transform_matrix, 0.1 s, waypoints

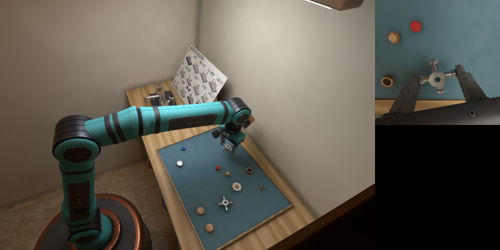R 730 -276 89, 0 0 -100, 4 100 0, 57. Camera 213 -563 825, 46 51 -73, 74 -67 0
matrix: -0.999 0.041 -0.003 0.730 0.041 0.999 0.000 -0.276 0.003 0.000 -1.000 0.089; gripper: 0.057

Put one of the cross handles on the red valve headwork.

matrix: -0.997 0.071 -0.003 0.729 0.071 0.997 0.003 -0.184 0.003 0.003 -1.000 0.105; gripper: 0.046
